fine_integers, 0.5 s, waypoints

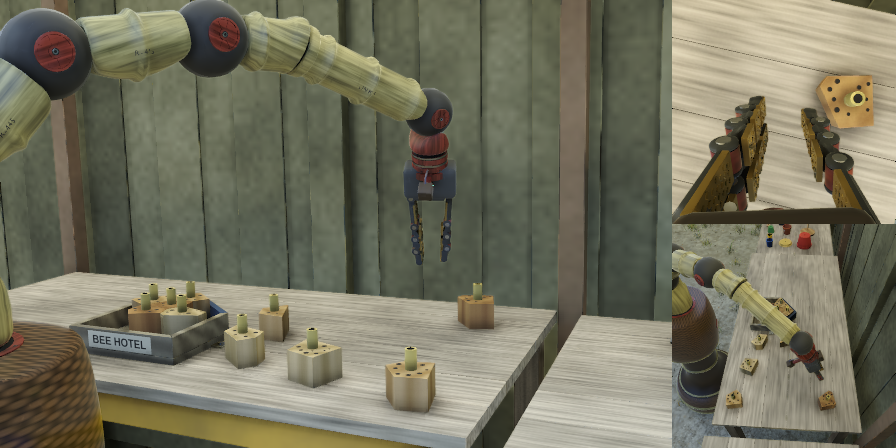R 695 -524 150, 35 4 -93, 7 -100 -1, 32. Camera -735 -701 416, 96 24 -15, 24 -97 -3
69529,-52450,14997,-30637,-979,-5607,3162

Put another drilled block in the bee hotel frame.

72447,-60936,12629,-31027,2885,-5848,3162
